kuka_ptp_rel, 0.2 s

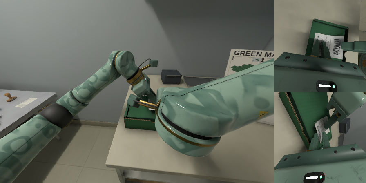R joints 144 20 -102 133 -145 105 -9, 512 -46 930, 75 1 -67, 67 2 75, 14. L joints 94 16 -51 91 -126 103 -54, 586 -38 913, 2 -65 -76, -100 -1 -1, 10. Torso joints 120. Base. Head 6 34. Camera 264 10 1167, 83 9 -56, 11 -99 0

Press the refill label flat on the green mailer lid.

R: PTP_REL {A1 0.28, A2 -0.30, A3 0.42, A4 0.37, A5 0.54, A6 0.50, A7 0.21}
R: GRIP(12.9)
